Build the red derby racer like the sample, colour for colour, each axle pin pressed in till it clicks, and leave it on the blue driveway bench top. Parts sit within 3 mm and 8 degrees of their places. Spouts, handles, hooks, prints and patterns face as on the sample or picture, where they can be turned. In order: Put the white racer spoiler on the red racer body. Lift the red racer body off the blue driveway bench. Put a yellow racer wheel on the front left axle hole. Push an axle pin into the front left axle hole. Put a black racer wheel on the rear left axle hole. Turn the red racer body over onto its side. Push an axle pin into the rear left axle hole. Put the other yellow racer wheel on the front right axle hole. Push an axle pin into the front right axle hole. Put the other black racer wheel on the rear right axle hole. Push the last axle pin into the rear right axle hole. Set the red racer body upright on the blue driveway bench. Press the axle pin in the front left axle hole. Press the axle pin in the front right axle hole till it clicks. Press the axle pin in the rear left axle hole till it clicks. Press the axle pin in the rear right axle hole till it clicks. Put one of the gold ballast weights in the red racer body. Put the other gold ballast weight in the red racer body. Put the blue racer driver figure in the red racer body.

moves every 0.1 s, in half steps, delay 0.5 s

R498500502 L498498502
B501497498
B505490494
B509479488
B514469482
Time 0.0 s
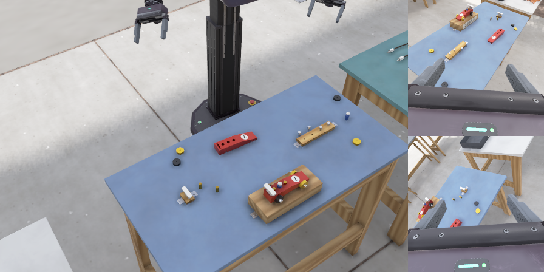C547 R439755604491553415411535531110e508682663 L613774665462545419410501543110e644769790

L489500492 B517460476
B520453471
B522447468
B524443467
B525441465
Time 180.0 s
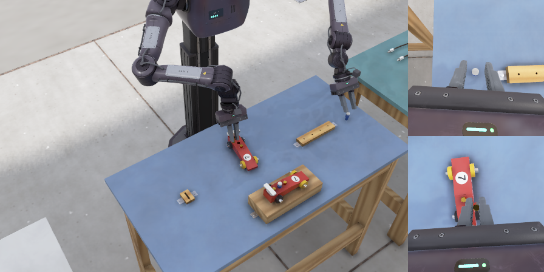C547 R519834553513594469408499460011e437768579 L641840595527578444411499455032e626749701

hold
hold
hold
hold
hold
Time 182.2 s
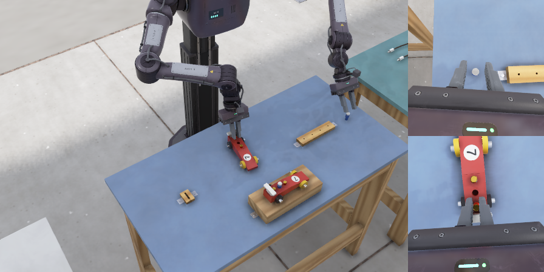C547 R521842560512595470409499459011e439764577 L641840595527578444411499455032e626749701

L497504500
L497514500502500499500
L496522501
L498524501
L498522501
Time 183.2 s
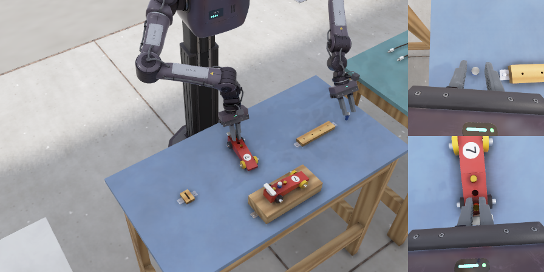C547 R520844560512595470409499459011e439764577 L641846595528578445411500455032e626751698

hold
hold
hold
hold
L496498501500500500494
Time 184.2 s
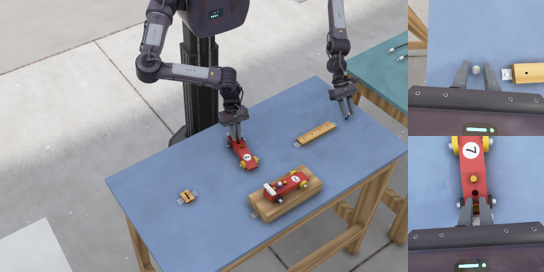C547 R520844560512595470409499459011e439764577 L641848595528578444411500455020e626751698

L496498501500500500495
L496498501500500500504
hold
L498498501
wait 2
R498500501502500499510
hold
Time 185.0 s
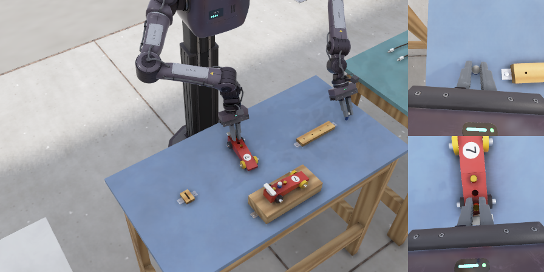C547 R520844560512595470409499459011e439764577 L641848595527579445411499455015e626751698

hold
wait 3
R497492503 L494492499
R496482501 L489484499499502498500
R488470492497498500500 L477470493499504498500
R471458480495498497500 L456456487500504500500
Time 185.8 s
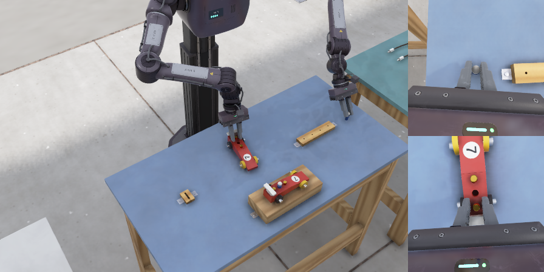C547 R521845560513595471409500459021e439764577 L641848595527579445411499455015e626751698

R453452464493496495500 L434450479502508499500
R436454449489494493500 L415454474502510499500
R428454442487492493500 L402462468500512500500
R424456441487490493500 L398470466500514500500
R427458441485490491500 L398476466500514500500
R427460441487492490500 L400482468500514500500e494502441
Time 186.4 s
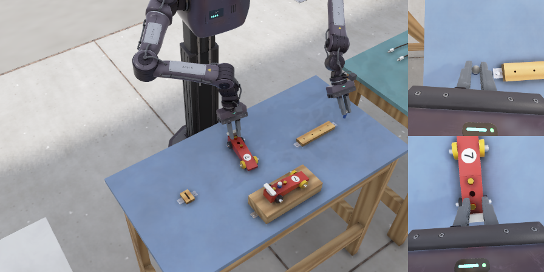C547 R517837557515594469409500458021e431759578 L634841592526578443409500458015e626749699

R427460441487492490500 L397486467498514501500e490502436
R428460440485490491500 L397490467500514500500
R427462441485490491500 L397492467500514500500
R427464441485492491500 L400494468500514500500
R431468445485492491500 L400494468500514500500
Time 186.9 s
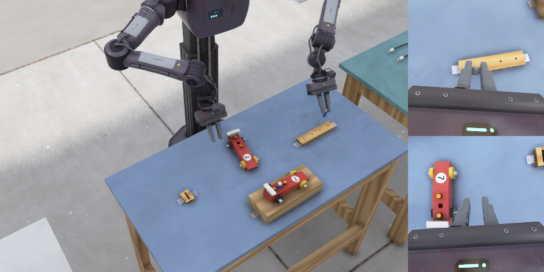C547 R497825541524588459413501451021e406751588 L607832583519578441405500470015e625750687

R438476452487492493500 L398494469501514502500
R456488464491494495500 L398496469498514501500e458508426
R472500479495496497500 L400496468498514501500
R485504491 L401498469500514500500
R497502500 L399500471500514500500
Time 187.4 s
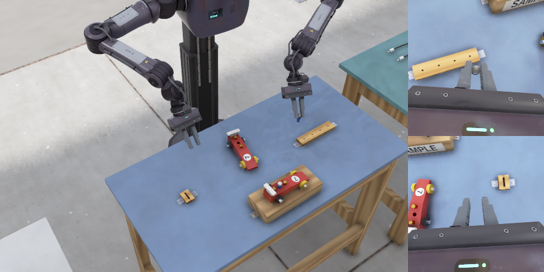C547 R477815523535579450418501443021e391744602 L578830573511578439401501483015e620753669

L399502471498514501500
L399506471500514500500
L406514473500512500500
L420522477500510500500
L445524485498508501500
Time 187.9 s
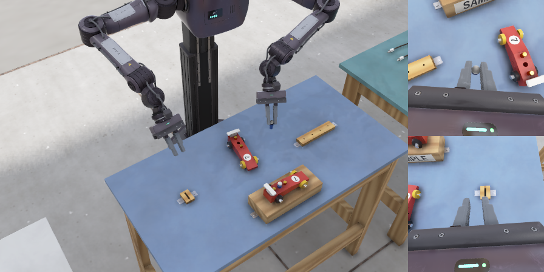C547 R467814516540575447420500440021e388743606 L549829564502579438400500497015e607756649

L469520494498506501500
L489514499
hold
hold
hold
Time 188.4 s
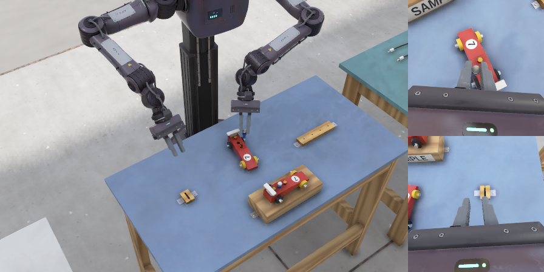C547 R467814516540575447420501440021e388743606 L524834555495579439400500508015e591761637

hold
hold
R504498505 L503498503
L504498505
hold
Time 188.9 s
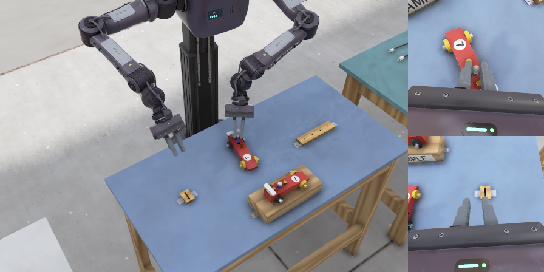C547 R467814516540575447420500440021e388743606 L521836555494579438400500510015e590762637

hold
R501498504
hold
L501502502
L503508503
L503510503
L503510503
L500510503
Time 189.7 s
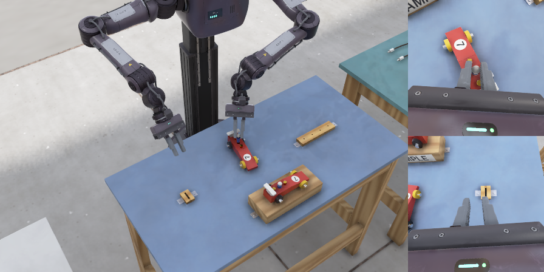C547 R468814516540575447420500440021e388743606 L522836555494579438400500510015e590761637

L500512503
L500514503
L503512503
L503508503
hold
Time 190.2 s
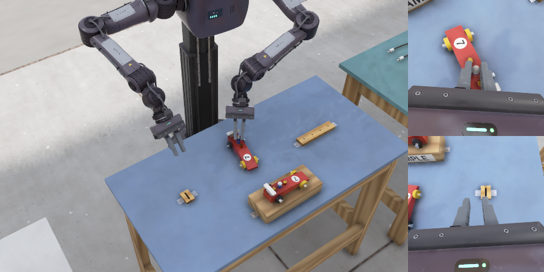C547 R468814516540575447420500440021e388743606 L522839555494579438400500510015e590762637

hold
L500498503
hold
L500498503500500500510
hold
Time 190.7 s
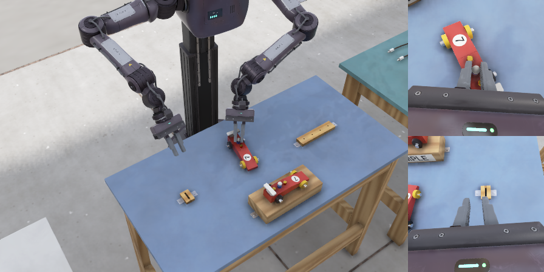C547 R468814516540575447420500440021e388743606 L522842555494579438400500510015e589764637

hold
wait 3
L503492503
L503482503
L501464502
L500448503
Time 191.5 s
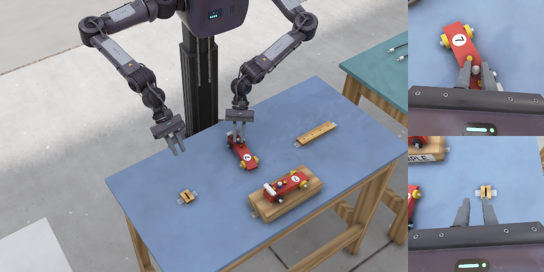C547 R468814516540575447420500440021e388743606 L522842555494579438400500510025e589764637

L507434512500500500535
L521422527
L538424544e545462521
L550438562e557470536
L555450569e556476545
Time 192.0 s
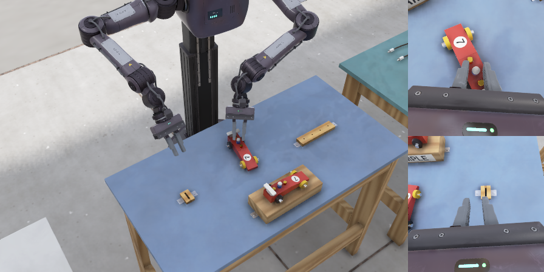C547 R468814516540575447420500440021e388743606 L522837555494579438400500510025e590761637

L551460564
L540470550
L526482533
L515490519
hold
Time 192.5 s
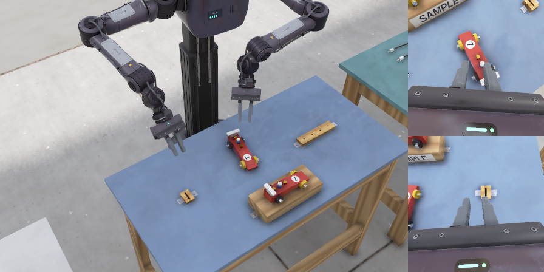C547 R468814516540575447420500440021e388743606 L531818566494578438400500510041e604753645

hold
hold
hold
L501498504
hold
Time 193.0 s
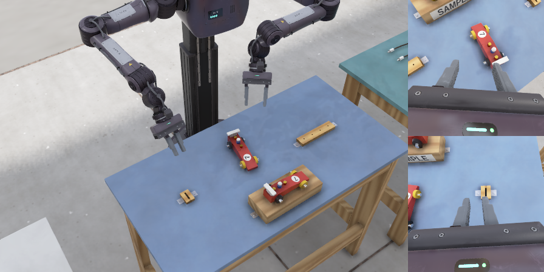C547 R468814516540575447420500440021e388743606 L539812575494579438400500510060e610750652

hold
hold
hold
hold
hold
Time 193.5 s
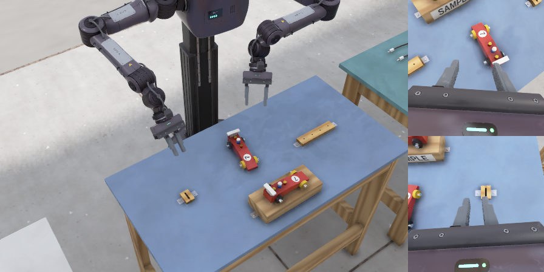C547 R468814516540575447420500440021e388743606 L539812575494579439400500510060e610750652

hold
hold
hold
hold
hold
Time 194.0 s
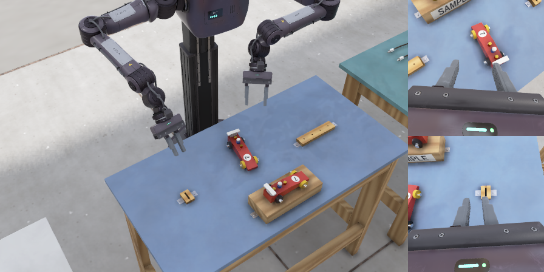C547 R468814516540575447420500440021e388743606 L539812575494579439400500510060e610750652

done
